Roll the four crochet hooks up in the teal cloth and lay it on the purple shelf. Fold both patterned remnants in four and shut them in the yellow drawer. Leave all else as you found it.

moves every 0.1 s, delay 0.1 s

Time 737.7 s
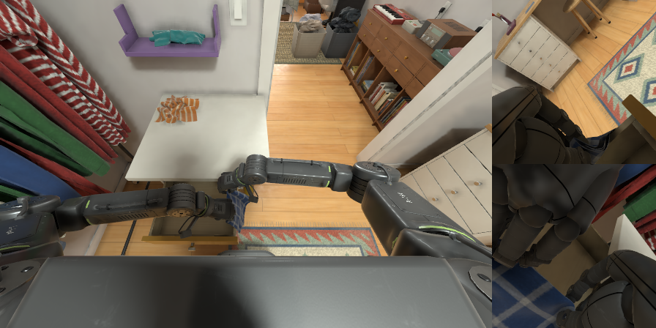C558 R482649317500599512400500499000t515535604i518549605m502540606r489538602l477540592e577597300 L482649292502600509400502500000t512467606i517455605m503458607r489461603l477460592e389590272 E500557

R476516499 L475516500500500498500
R477517499 L477517500
R479517499 L478518499500500498500
R480518499 L480519499
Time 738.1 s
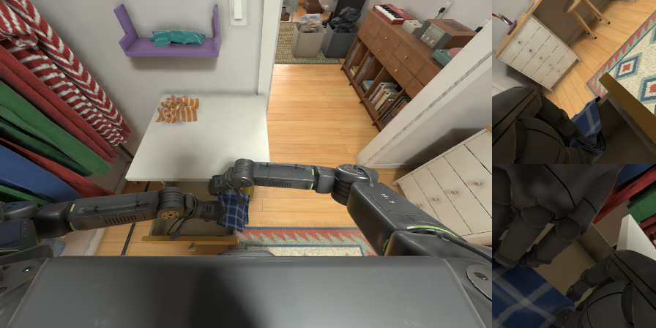C558 R473654317500599512400500499000t515535604i518549605m502540606r489538602l477540592e569600300 L473654292504600509400504500000t512467606i517455605m503458607r489461603l477460592e384586267 E500557

R480518500 L480519499500499498500
R480518500 L480519499
R480518499 L480519500500500499500
R481517499 L481517500500500499500
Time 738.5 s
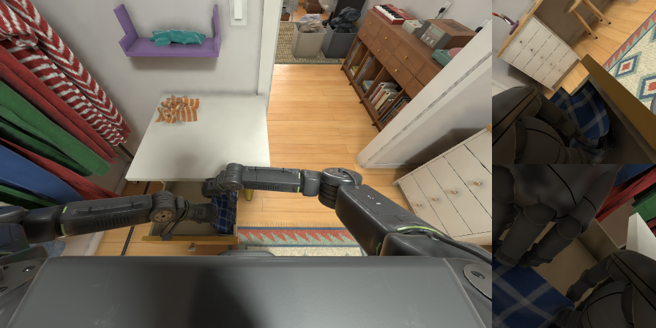C558 R466661317500599512400500499000t515535604i518549605m502540606r489538602l477540592e561603299 L466661292506599509400506499000t512467606i517455605m503458607r489461603l477460592e382583264 E500557

R482515499 L481514499500500498500
R482513500 L482513499
R482512499 L482512499
R482511499 L482512499500500499500
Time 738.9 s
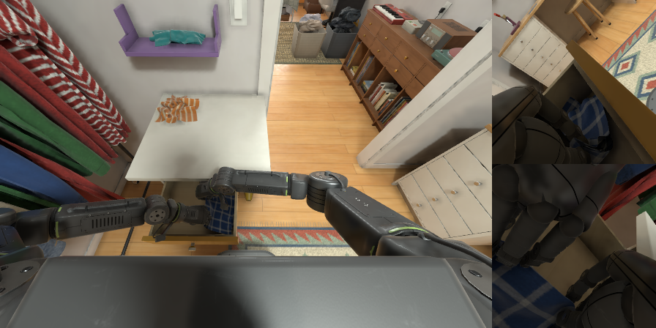C558 R458667317500599512400500499000t515535604i518549605m502540606r489538602l477540592e551606298 L459667292508599509400508499000t512467606i517455605m503458607r489461603l477460592e380581263 E500557

R483511499 L482512499500500499500
R486509500 L485511500500500498500
R489507499 L489508500
R494504499 L494505499
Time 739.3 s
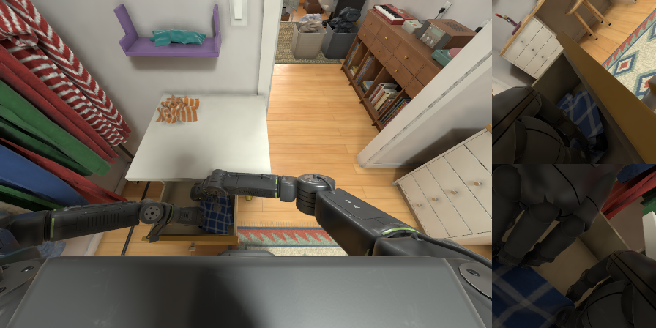C558 R453670317500599512400500499000t515535604i518549605m502540606r489538602l477540592e546606296 L453670292510599508400510499000t512467606i517455605m503458607r489461603l477460592e380580261 E500557

R498503499
hold
hold
hold
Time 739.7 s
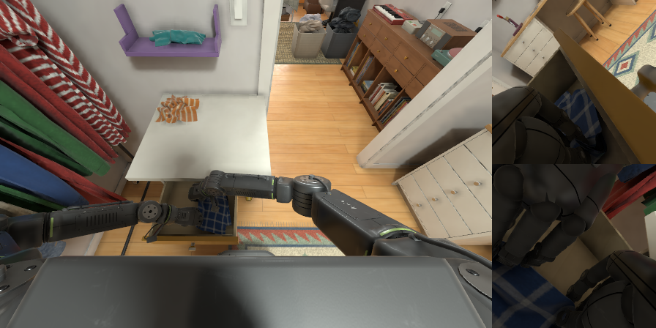C558 R451671317500599512400500499000t515535604i518549605m502540606r489538602l477540592e544607296 L452671292511599508401511499000t512467606i517455605m503458607r489461603l477460592e380580260 E500557

R498501500 L499502499
R496502500 L496503499
R493504499 L493504499
R491505499 L491505499
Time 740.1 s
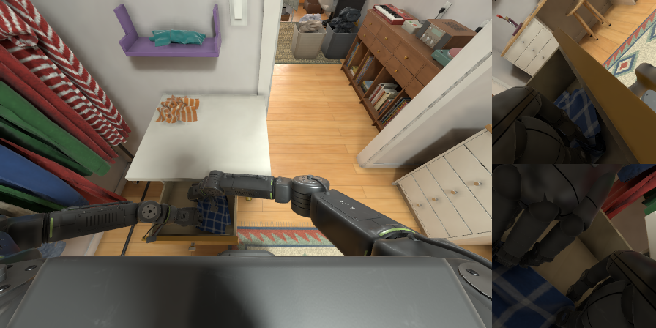C558 R450671317500599512400500499000t515535604i518549605m502540606r489538602l477540592e543607296 L451671292511599508401511499000t512467606i517455605m503458607r489461603l477460592e379580260 E500557

R490506499 L490506499
R490506499 L490507499
R492506500 L491506499
R493505500 L493505500
